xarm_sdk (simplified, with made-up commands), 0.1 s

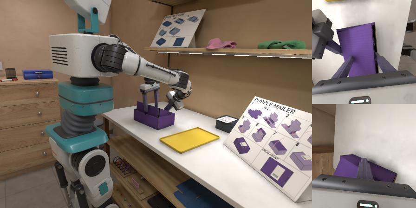R 587 -44 54, 1 64 -76, 0 -76 -64, 0. L 471 -32 111, 14 0 -99, -99 1 -14, 86. Base. Camera -373 -859 459, 71 66 -26, 69 -72 5
right.set_servo_cartesian([586.5, -43.9, 53.6, -139.8, -0.3, -0.5])
right.set_gripper_position(0)
left.set_servo_cartesian([471.4, -31.9, 110.8, -172.1, 0.0, -90.7])
left.set_gripper_position(568)
base.move(0.0, 0.0, 0.0)

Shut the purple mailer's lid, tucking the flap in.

right.set_servo_cartesian([586.1, -43.6, 52.9, -139.8, -0.2, -0.5])
right.set_gripper_position(2)
left.set_servo_cartesian([467.5, -31.2, 100.9, -177.4, 0.3, -90.7])
left.set_gripper_position(661)
